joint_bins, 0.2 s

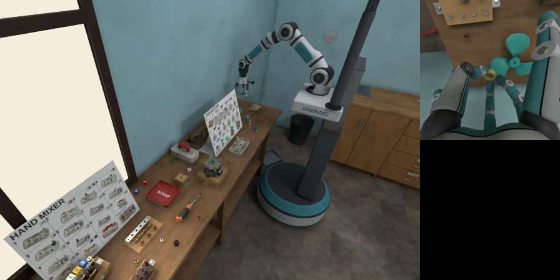R joints 10 45 92 0 42 -40, 635 -96 134, 0 0 -100, 86 51 0, 21, tips 0 -18 147, 106 -34 135, 11 15 147, -11 16 147, -106 -35 135. Torso joints 742. Base. Camera -15 1565 958, 39 -70 -60, -86 -50 2

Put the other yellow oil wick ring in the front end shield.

115 106 165 128 112 141 10 128 128 128 128 128 128 128 128 128 128 128 128 128 128 128 128 128 128 128
